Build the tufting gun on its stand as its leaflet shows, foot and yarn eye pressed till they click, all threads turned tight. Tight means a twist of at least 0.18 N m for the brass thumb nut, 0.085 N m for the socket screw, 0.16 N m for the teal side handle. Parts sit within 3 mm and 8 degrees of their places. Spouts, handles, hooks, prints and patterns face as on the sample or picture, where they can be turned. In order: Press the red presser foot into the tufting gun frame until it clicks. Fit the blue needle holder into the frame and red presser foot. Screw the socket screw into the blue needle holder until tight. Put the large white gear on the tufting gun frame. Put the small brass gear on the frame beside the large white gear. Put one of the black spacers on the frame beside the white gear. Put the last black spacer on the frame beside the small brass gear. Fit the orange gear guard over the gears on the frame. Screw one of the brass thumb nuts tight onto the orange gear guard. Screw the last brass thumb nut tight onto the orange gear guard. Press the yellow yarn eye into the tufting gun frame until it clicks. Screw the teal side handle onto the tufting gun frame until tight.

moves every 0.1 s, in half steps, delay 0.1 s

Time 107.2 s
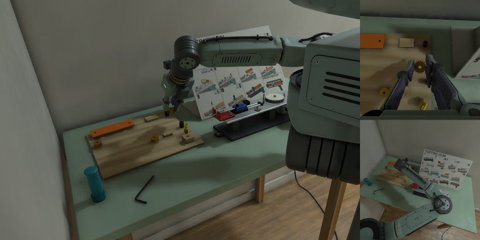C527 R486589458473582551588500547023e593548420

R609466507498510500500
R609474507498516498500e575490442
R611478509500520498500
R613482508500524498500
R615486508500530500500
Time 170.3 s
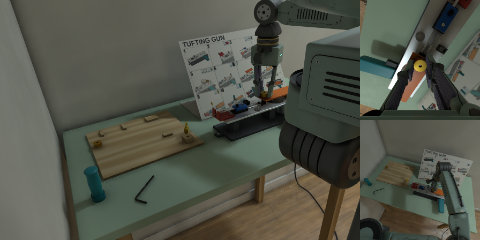C527 R563584455500600500425500566024e623530388

R498500500500614500500
R498500500500616500500
R498500500500608500500e502498498
R498500500500590500500
R498500500500566500510
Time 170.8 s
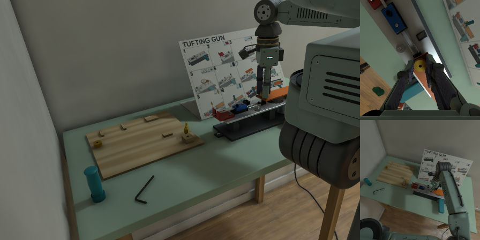C527 R563584455500600500518500598024e623528388

R498500500500542500509
R500500500500520500500
hold
R502500500
hold
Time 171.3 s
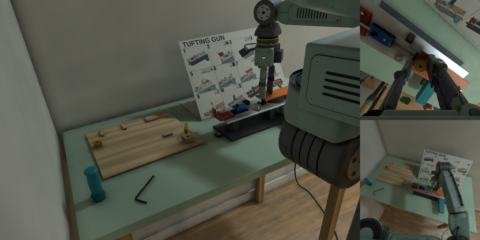C527 R562584455500600500550500587033e623527387

hold
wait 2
R500500500500476500500
R500500500500450500500
R500500500500420500500e505524507
R500500500500400500500
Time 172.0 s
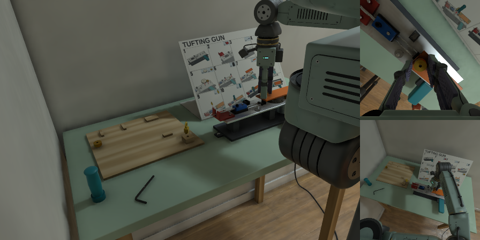C527 R563584455500600500528500596033e623529388

R500500500500388500500e506530509
R498500500500388500500
R500500500500388500500e504530509
R500500500500384500500
R500500502500388500500e501524508
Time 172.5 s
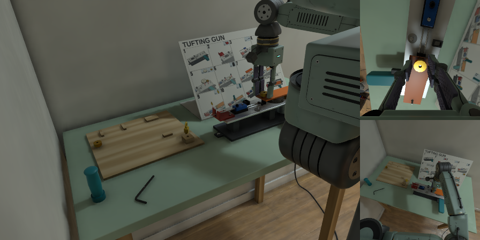C527 R563584455500600500434500575033e624537391

R500500500500388500500e500500500
R500500500500386500500e500492498
R500500500500388500500
R500502500500388500500e500496498
R500502500502386500500e499490496
